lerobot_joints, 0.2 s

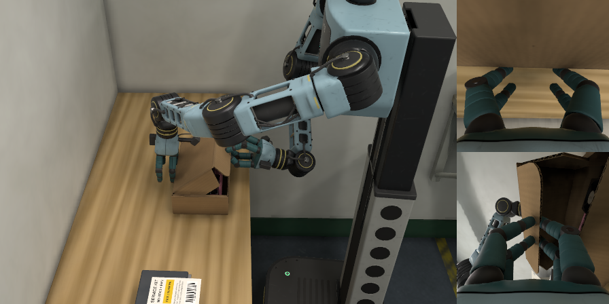R joints 20 13 -107 75 -84 -99 -59, 348 -8 134, 96 10 27, 27 3 -96, 0, tips 18 -4 128, 19 9 131, -19 9 132, -19 -3 129. L joints 66 6 -97 55 72 -67 -30, 523 30 65, 6 1 -100, -11 99 0, 60, tips 18 38 131, 19 -38 131, -19 -37 131, -19 38 131. Torso joints 829. Base. Camera 206 1138 1045, 10 -77 -63, -99 -12 0
{"right_j1.pos": 20.4, "right_j2.pos": 13.0, "right_j3.pos": -107.0, "right_j4.pos": 74.6, "right_j5.pos": -84.1, "right_j6.pos": -99.0, "right_j7.pos": -58.6, "right_grip.pos": 0, "right_thumb_x.pos": 18.4, "right_thumb_y.pos": -3.6, "right_thumb_z.pos": 127.6, "right_index_x.pos": 18.6, "right_index_y.pos": 8.9, "right_index_z.pos": 131.0, "right_middle_x.pos": -18.6, "right_middle_y.pos": 9.2, "right_middle_z.pos": 131.8, "right_ring_x.pos": -18.6, "right_ring_y.pos": -3.2, "right_ring_z.pos": 128.6, "left_j1.pos": 65.9, "left_j2.pos": 6.2, "left_j3.pos": -97.2, "left_j4.pos": 54.9, "left_j5.pos": 71.8, "left_j6.pos": -66.9, "left_j7.pos": -29.7, "left_grip.pos": 53, "left_thumb_x.pos": 18.0, "left_thumb_y.pos": 37.8, "left_thumb_z.pos": 130.6, "left_index_x.pos": 18.6, "left_index_y.pos": -38.0, "left_index_z.pos": 131.0, "left_middle_x.pos": -18.6, "left_middle_y.pos": -37.4, "left_middle_z.pos": 130.8, "left_ring_x.pos": -18.6, "left_ring_y.pos": 37.9, "left_ring_z.pos": 131.2, "t1.pos": 829.1, "forward.pos": 0.0, "left.pos": 0.0, "turn_left.pos": 0.0}

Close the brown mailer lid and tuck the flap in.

{"right_j1.pos": 20.8, "right_j2.pos": 13.1, "right_j3.pos": -106.5, "right_j4.pos": 75.1, "right_j5.pos": -82.7, "right_j6.pos": -97.7, "right_j7.pos": -58.7, "right_grip.pos": 0, "right_thumb_x.pos": 18.4, "right_thumb_y.pos": 18.6, "right_thumb_z.pos": 113.4, "right_index_x.pos": 18.6, "right_index_y.pos": -31.6, "right_index_z.pos": 97.5, "right_middle_x.pos": -18.6, "right_middle_y.pos": -32.4, "right_middle_z.pos": 96.3, "right_ring_x.pos": -18.6, "right_ring_y.pos": 32.8, "right_ring_z.pos": 97.7, "left_j1.pos": 65.8, "left_j2.pos": 6.2, "left_j3.pos": -97.2, "left_j4.pos": 54.9, "left_j5.pos": 71.9, "left_j6.pos": -66.9, "left_j7.pos": -29.4, "left_grip.pos": 54, "left_thumb_x.pos": 20.0, "left_thumb_y.pos": 38.7, "left_thumb_z.pos": 130.5, "left_index_x.pos": 18.6, "left_index_y.pos": -37.6, "left_index_z.pos": 131.0, "left_middle_x.pos": -18.6, "left_middle_y.pos": -37.7, "left_middle_z.pos": 130.7, "left_ring_x.pos": -18.6, "left_ring_y.pos": 37.7, "left_ring_z.pos": 130.9, "t1.pos": 828.6, "forward.pos": 0.1, "left.pos": 0.0, "turn_left.pos": 0.0}
